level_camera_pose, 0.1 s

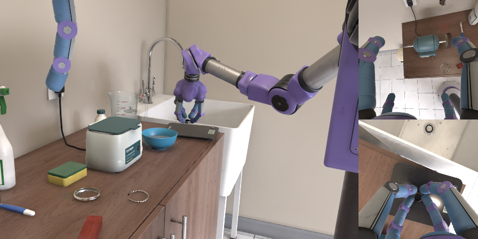R 53 376 1462, -3 94 34, 75 24 -61, 20, tips 0 -17 177, 18 0 176, 4 22 179, -24 -4 179. L -231 17 393, -52 85 5, -26 -21 94, 195, tips 0 110 179, 110 0 179, 0 -110 179, -110 0 179. Camera 442, 1 26 97, 100 -5 0
R513594616497594534575524439020t500500500i500500500m500500500r500500500 L442504348448585505474479594195t500500500i500500500m500500500r500500500

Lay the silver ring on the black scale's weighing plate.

R513597615497594534575524439006m496493497r506504497
